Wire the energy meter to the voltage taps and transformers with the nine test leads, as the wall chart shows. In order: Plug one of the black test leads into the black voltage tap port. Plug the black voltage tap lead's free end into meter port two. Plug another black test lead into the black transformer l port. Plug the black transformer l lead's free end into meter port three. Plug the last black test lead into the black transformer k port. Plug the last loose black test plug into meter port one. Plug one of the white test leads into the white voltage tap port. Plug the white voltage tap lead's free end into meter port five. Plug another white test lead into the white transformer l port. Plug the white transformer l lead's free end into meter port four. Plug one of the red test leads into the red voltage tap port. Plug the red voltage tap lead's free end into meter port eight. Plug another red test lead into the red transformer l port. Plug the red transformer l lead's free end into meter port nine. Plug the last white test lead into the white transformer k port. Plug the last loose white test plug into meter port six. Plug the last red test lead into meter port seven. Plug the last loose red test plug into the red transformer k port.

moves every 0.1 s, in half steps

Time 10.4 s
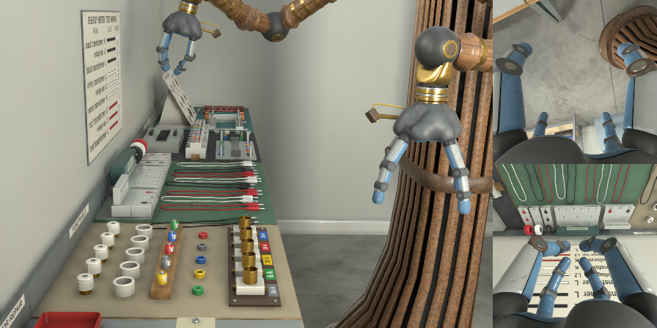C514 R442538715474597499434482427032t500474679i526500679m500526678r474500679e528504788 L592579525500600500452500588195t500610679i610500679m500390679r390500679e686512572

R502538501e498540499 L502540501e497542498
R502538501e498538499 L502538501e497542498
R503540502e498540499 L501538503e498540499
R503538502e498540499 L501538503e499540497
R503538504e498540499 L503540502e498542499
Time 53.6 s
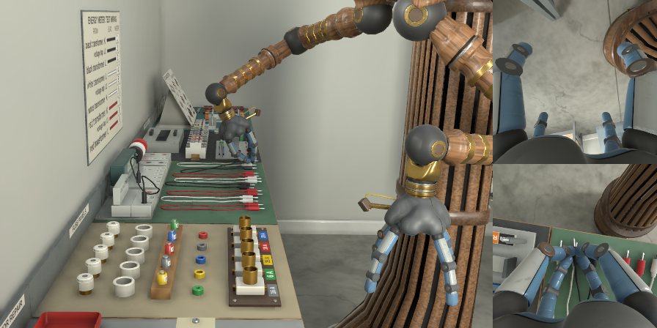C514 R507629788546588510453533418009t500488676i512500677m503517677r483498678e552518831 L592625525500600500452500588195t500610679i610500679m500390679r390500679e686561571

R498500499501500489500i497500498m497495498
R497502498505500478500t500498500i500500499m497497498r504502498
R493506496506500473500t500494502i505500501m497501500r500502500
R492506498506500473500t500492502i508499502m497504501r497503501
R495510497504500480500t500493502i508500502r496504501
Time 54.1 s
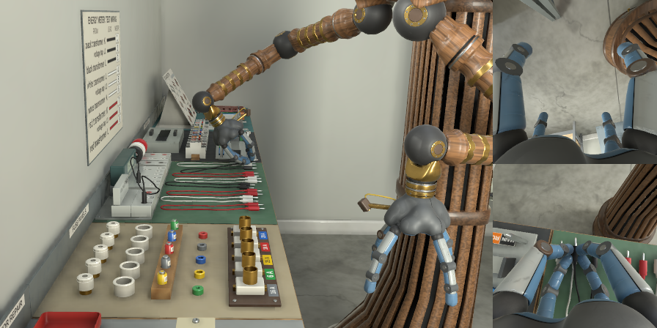C514 R506629787563576512461545420018t500482678i517500678m503519678r482497678e541522823 L592625525500600500452500588195t500610679i610500679m500390679r390500679e685561571

R498512499503500486500t500498501i503500502m496502502r497504502
R500508500502500492500i500500501m496500502r499504501
Rr501503500
Rm499498500
R503498499
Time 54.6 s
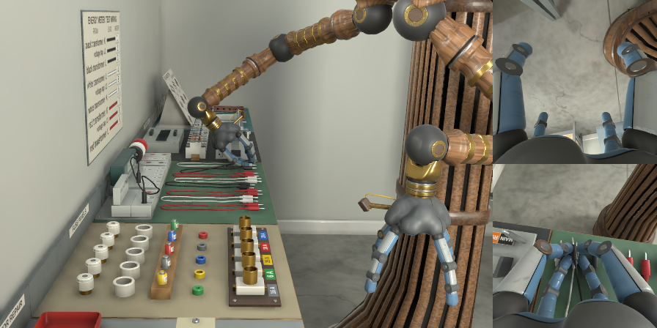C514 R505631787567573513463548421020t500481679i519500679m500521680r480500679e537525818 L592625525500600500452500588195t500610679i610500679m500390679r390500679e686561571

R502494501m500498499
R502488501t500502500i498500500m500497499r503502500
R504482497t500507496i489500494m500487493r511500494
R504478493t500514492i479500488m500477487r521499488e496484503
R499474486t500511493i483500490m499480488r518500489
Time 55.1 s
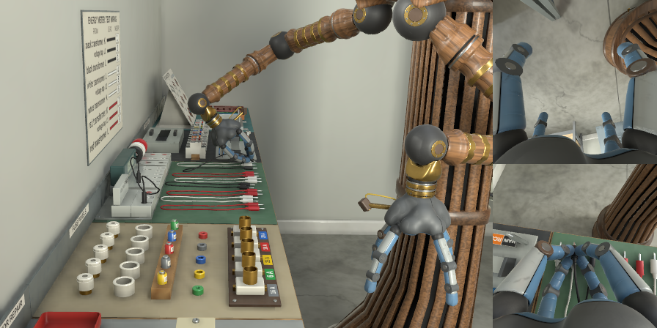C514 R506627786567573513463548420009t500485677i513500676m500514677r485500677e537522819 L592625526500600500452500588195t500610679i610500679m500390679r390500679e686561571

R493472480t500509495i487500492m499486492r515501491
R487472474t500510494i486500491m499485491r517501490
R482472470i485500491m499484491r518501489
R488482480t500511494i484500490m499484490
Rm499483490r519501489
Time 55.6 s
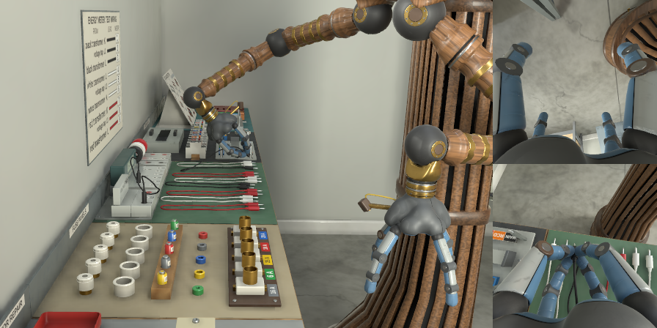C514 R502621780567573513463548421008t500486676i513500676m500514677r485499677e534520817 L592625525500600500452500588195t500610679i610500679m500390679r390500679e686561571

Rm499482489r519501488
Rt500511493i483499489r520501487
Rt500512493m499481488
Ri482499489r521501487
Rt500512492i482498488m500480487r521502486
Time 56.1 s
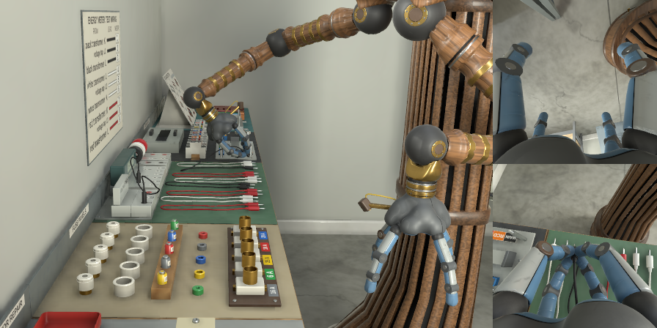C514 R502621780567573513463548420008t500486676i512500676m500514677r485499677e534520817 L592625525500600500452500588195t500610679i610500679m500390679r390500679e686561572

Rt500513492i481498488r522502486
R501498498i480498487m499479486
R497486498m499478486r523501485
R490474497t500514491i479498486
R473464492500500504500m499477485r524501484e482476492
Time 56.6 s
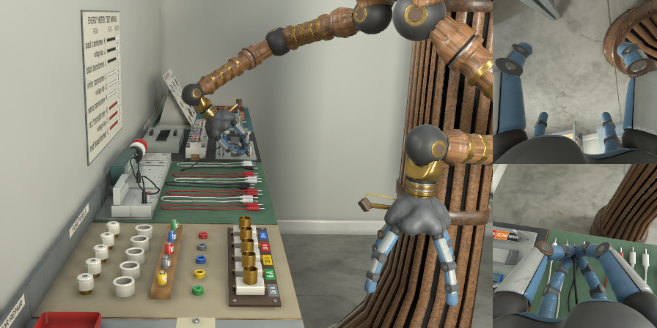C514 R500617780567573513463548420008t500486676i512500676m500514677r485500677e534519817 L592625525500600500452500588195t500610679i610500679m500390679r390500679e686561571

R453460486500500509500e474474485
R431458480498502515500e477470487
R417460477495504525500e479474488
R410462480496506532500e487472495
R408468481495506534500e490472497
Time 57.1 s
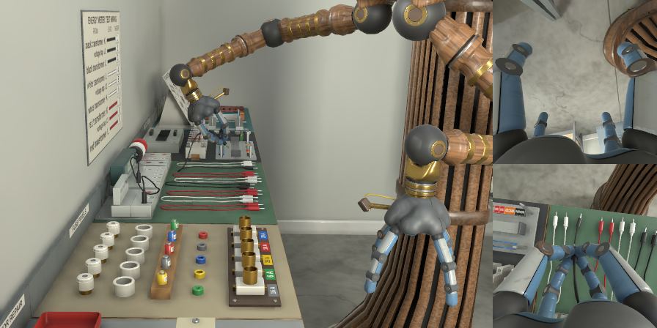C514 R478607774550586509451537421008t500486676i512500676m500514677r485500677e528511815 L592625525500600500452500588195t500610679i610500679m500390679r390500679e686561571

R405472482495506534500
R403472481496506537500
R404476479496506537500e492486493
R404480479496506537500e490486492
R403482476496506537500e490494490
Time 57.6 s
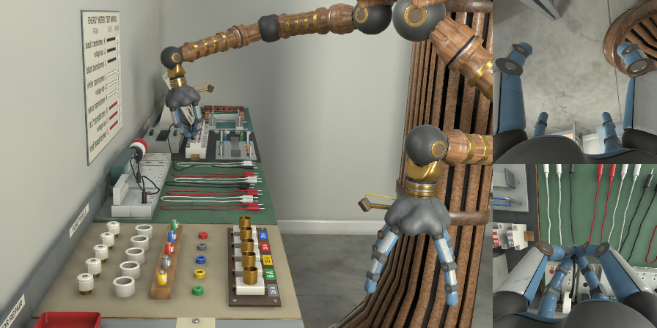C514 R450601768521598504439516423008t500486676i512500676m500514677r485500677e525506812 L592625525500600500452500588195t500610679i610500679m500390679r390500679e686561571

R405484470496506537500e489502487
R405490466495506538500i478497486r524502484e489502487
R407498465496506537500
R413512463496504532500
R420530463495504525500t500515491i478500485m500475483r524500484
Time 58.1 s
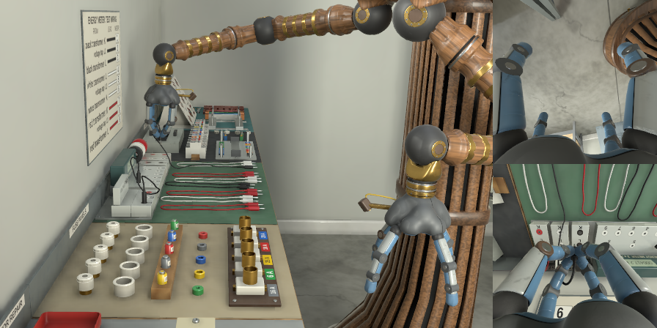C514 R423602759492600500433494426008t500486676i512500676m500514677r485500677e520508807 L592625525500600500452500588195t500610679i610500679m500390679r390500679e686561571

R443546471498502515500e475532459
R466552483e481526464
R486546492e490526476
R498534499e496524486
R503516502e500512496
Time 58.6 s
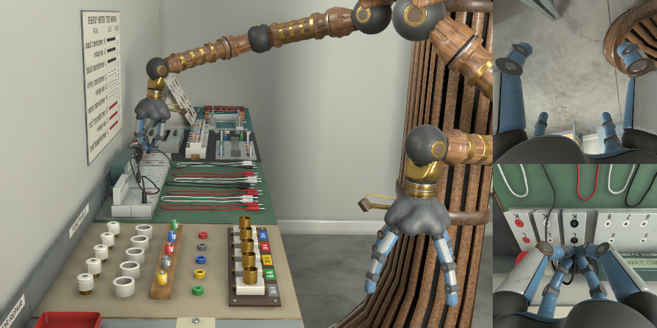C514 R416613755488599500433491426008t500486676i512500676m500514677r485499677e516515799 L592625525500600500452500588195t500610679i610500679m500390679r390500679e686561572

R503506502e499504497
hold
hold
hold
R502504501499502502500
R502510501
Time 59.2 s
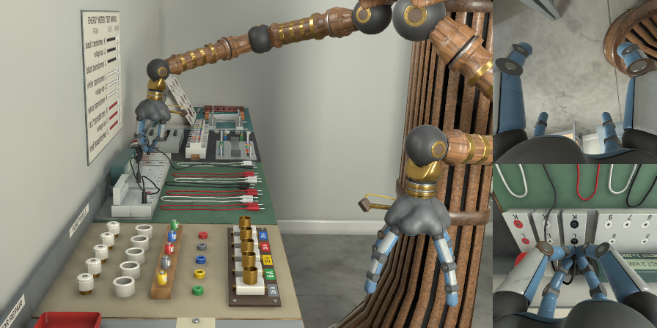C514 R416614755487599500433491426008t500486676i512500676m500514677r485499677e516516799 L592625525500600500452500588195t500610679i610500679m500390679r390500679e686561572

R502514501
R502512501
R502510501
R502508501
R503504499
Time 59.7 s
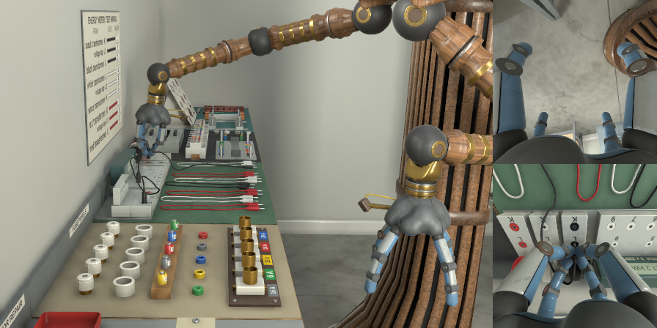C514 R415617755487599499433490427008t500486676i512500676m500514677r485499677e516518798 L592625525500600500452500588195t500610679i610500679m500390679r390500679e686561572

hold
hold
R502500501
R502504501
R502508501
R502510501
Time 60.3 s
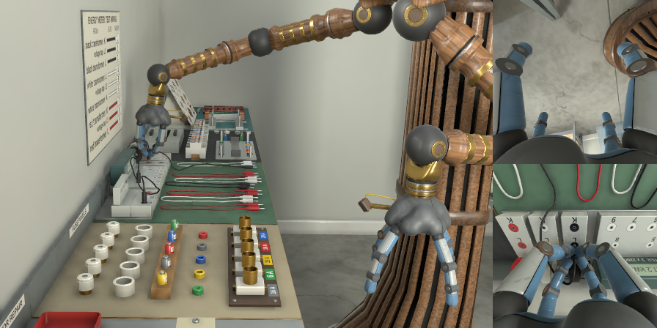C514 R416618755486599499433490427008t500487676i512500676m500514677r485499677e516519798 L592625525500600500452500588195t500610679i610500679m500390679r390500679e686561572

R502512501
R502516501
R500514500
R502512501
R502516501
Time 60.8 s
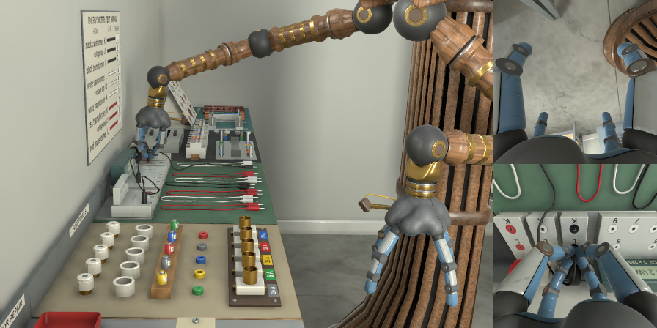C514 R415620755486599499433490427008t500487676i512501676m500514677r485499677e516520797 L592625525500600500452500588195t500610679i610500679m500390679r390500679e686561571

R502520501
R502522501
R502522501
hold
hold
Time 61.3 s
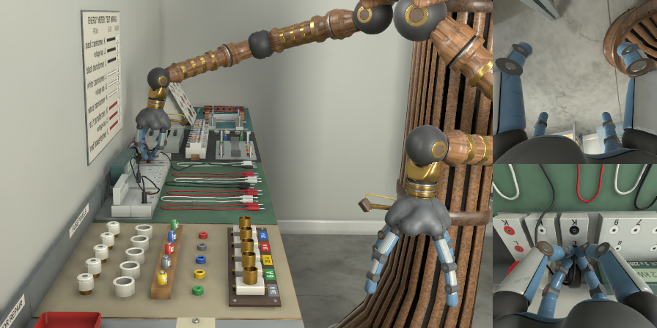C514 R415621755486599499433490427007t500487676i512501675m500514677r485499677e516521796 L592625525500600500452500588195t500610679i610500679m500390679r390500679e685561571

hold
R502510501t500514491m500476484
R502508501t500507495i487499491m500485490r516501490
R502506501t500494500i504499499m500502498r499501498
R503504502t500486503i515500503m500514502r487501502
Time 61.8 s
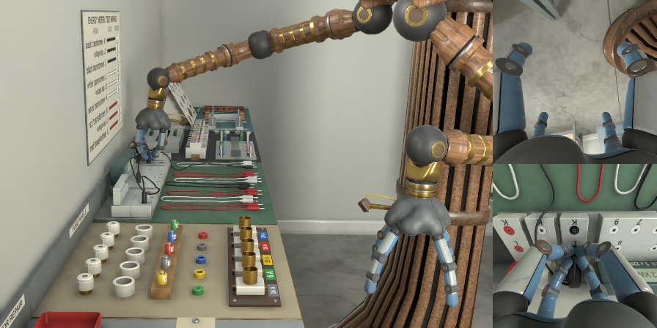C514 R415621755486599499433490427010t500485676i513500675m500514676r485499676e516521796 L592625525500600500452500588195t500610679i610500679m500390679r390500679e686561571

R504498500t500484503i517500504m500516503r485501503
R506488501t500489502i515500504m500515503r485501503
R506476501t500497500i506500501m500507501r488501502
R506466501t500504500i498500500m500500501r498500501
R510452506t500508497i488500495m500488495r511500496
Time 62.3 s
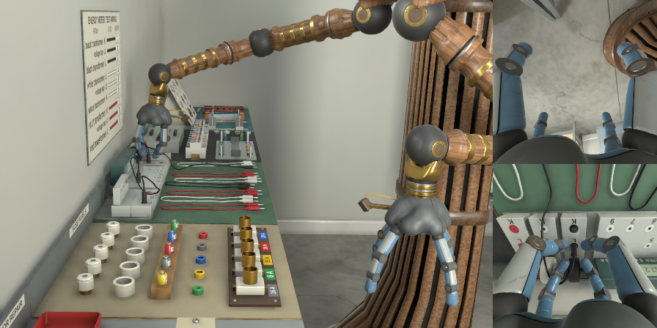C514 R416618755486599499433490427039t500471679i529500679m500530679r469500679e517519799 L592625525500600500452500588195t500610679i610500679m500390679r390500679e686561572

R524444511499500497500t500518490i473500485m500472485r529500485e509468525
R549448518499500493500t500527483i461500473m500460472r541500473e520464538
R574458527499502486500t500494503i507500504m500507504r493500504e531470547
R592478532499504481500t500498503i500501502m500500502r499501502e537482548
R597494535498504478500t500488507i516501509m500515509r484501509e535496540
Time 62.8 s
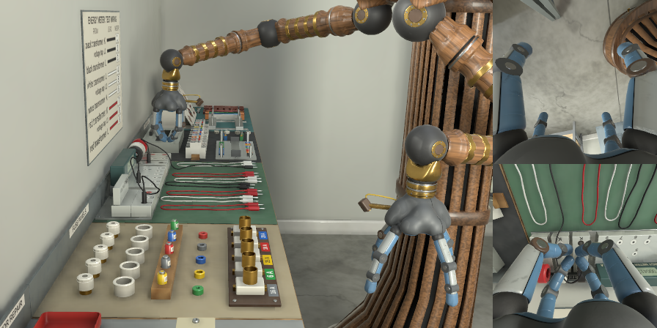C514 R434606762496600499430497428013t500482675i514500673m500514673r486500673e524511811 L592625525500600500452500588195t500610679i610500679m500390679r390500679e686561572

R600506535497504476500t500493504e535500535
R600512535500504475500
R600516535500504475500i504500502
R600516535498504474500e535508528
R599520536498504474500e534508526
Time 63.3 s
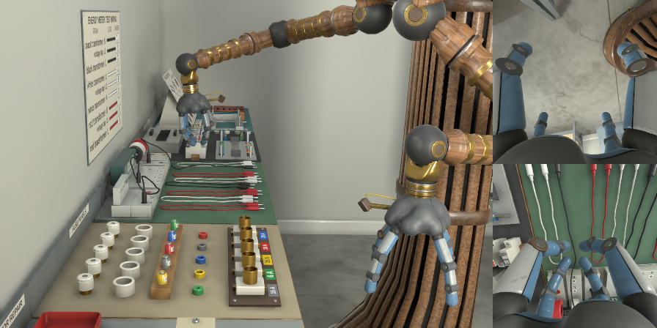C514 R462609771517598498429511431031t500474679i526500679m500525679r474500679e536512821 L592625525500600500452500588195t500610679i610500679m500390679r390500679e686561572

R599522536500504475500e532508525
R596528533500504475500e532516520
R592528532499504477500e531514519
R579528527499502481500
R565526522500502488500
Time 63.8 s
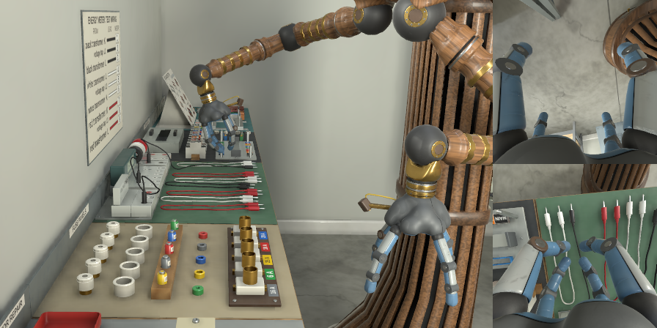C514 R486617779535594497430524433031t500474679i526500679m500525679r474500679e546515828 L592625526500600500452500588195t500610679i610500679m500390679r390500679e686561571

R549518515501500494500
R533514511
R516508504
hold
hold
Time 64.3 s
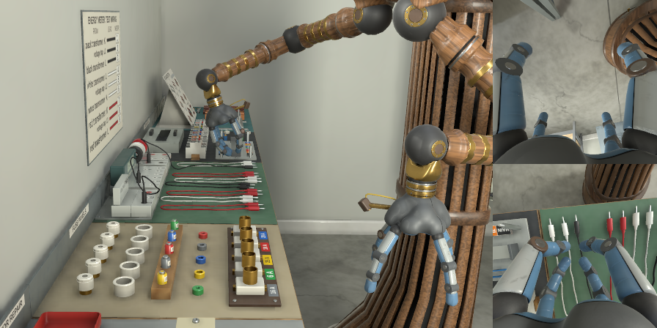C514 R491619782537593497430526433031t500474679i526500679m500525679r474500679e551517830 L592625526500600500452500588195t500610679i610500679m500390679r390500679e686561571

hold
R503498499
hold
R504498500
R513498498500498500500
R523498495499492497500
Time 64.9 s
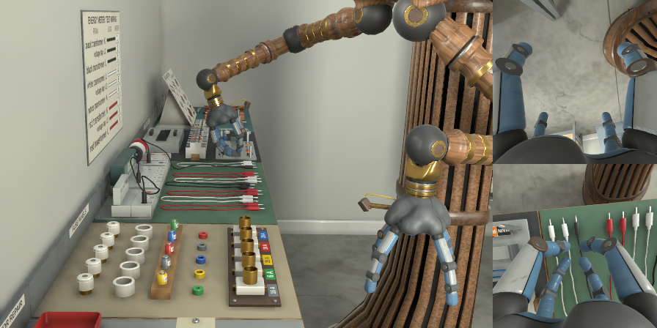C514 R493619781537593498431526433031t500474679i526500679m500525679r474500679e551517831 L592625526500600500452500588195t500610679i610500679m500390679r390500679e686561571

R533500493499486497500
R538502494501482498500
R545506493501478498500e503490504
R548512492502474497500
R542524494502478497500
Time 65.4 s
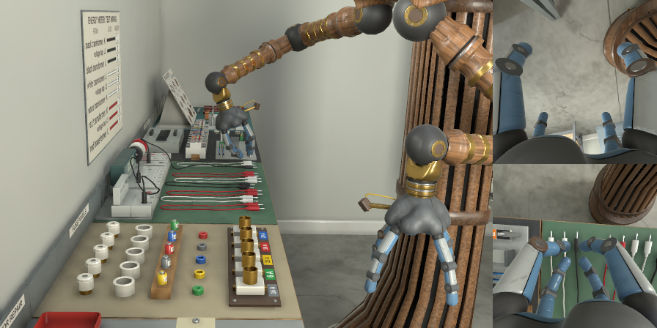C514 R503621780539592506445528421031t500474679i526500679m500525679r474500679e553515832 L592625525500600500452500588195t500610679i610500679m500390679r390500679e686561571

R532536492499484497500
R520542497499490497500
R510540499
R503528499
R501516498t500502500i498500500m500498500r502500500
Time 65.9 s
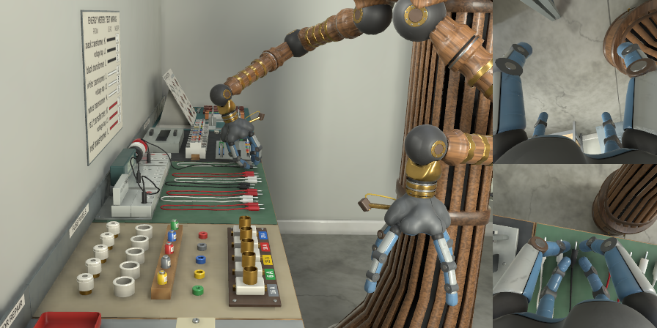C514 R508631779541591509453529417031t500474679i526500679m500525679r474500679e553521830 L592625526500600500452500588195t500610679i610500679m500390679r390500679e686561571

R503508499t500504500i495500500m500496500r504500500
R503504502t500504500m500496500r504501500
R503504502t500504500i495500500m500496500r504501500
R503504504t500504500i495500500m499496500r504501500
R503504504t500504500i495500500m499501501r499501501
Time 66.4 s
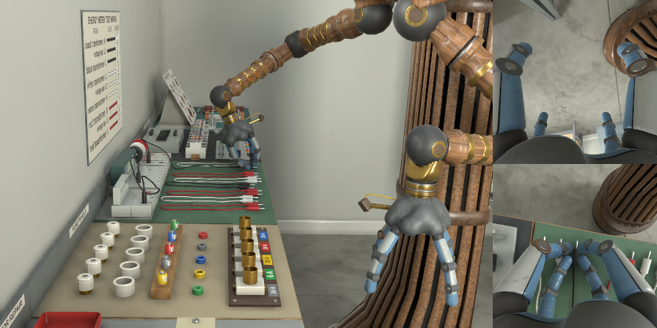C514 R507632779540591509452529417020t500480679i520500679m502520678r480499678e553521830 L592625525500600500452500588195t500610679i610500679m500390679r390500679e686561571

Rt500505500i495500500
R505506503t500505500i495500500
Rt500505500i495500500
Rt500500499i497500498m498499499r501501500
R505504503t500502498i493500496m498494498r505501498
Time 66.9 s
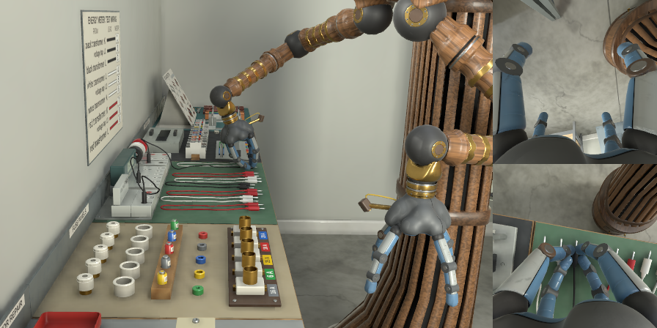C514 R507632779540591508452529417014t500487678i515500680m502520678r480499678e553522830 L592625525500600500452500588195t500610679i610500679m500390679r390500679e686561571

R504496505t500502498i493500495m498493497r506501497
R503488506
R502478513500506500500e505482507
R503472520501512498500t500499500i499500499m498499499r502502499
R502472529500518496500
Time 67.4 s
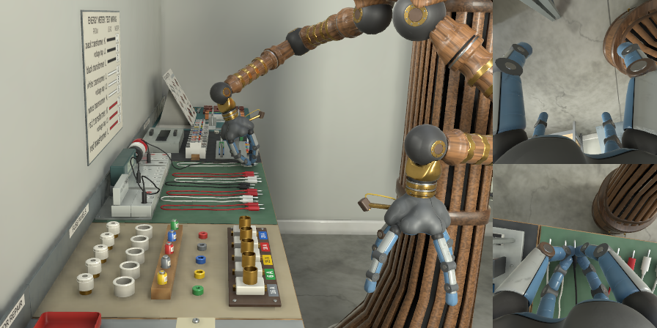C514 R508629782541591507449529419010t500488677i511500677m502517677r481498677e555518832 L592625526500600500452500588195t500610679i610500679m500390679r390500679e686561571

R500478537501524494500
R500486541501526494500t500501500i497500499m498496499r504501499
R500496541499524493500t500502499i496500498m498495498r505501498
R501504539500518496500
R501508535501512498500t500499501i499499500m498499499r502502499
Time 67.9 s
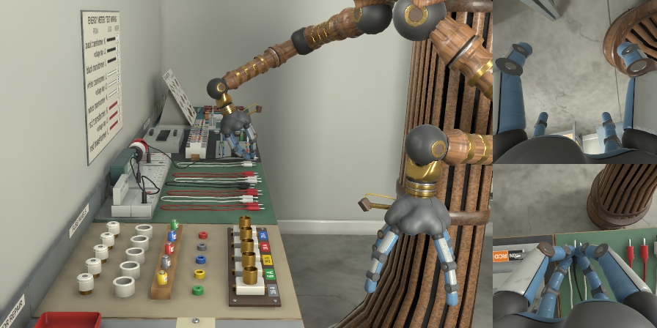C514 R508626792546589498435532431010t500488677i511501677m502517678r481498678e560519834 L592625526500600500452500588195t500610679i610500679m500390679r390500679e686561571

R504512523m498499499r502502499
R503512511e495502497
R501506503t500502499i496500498m498495498r505501498
R500500500500500500500i496500497r505501497
hold
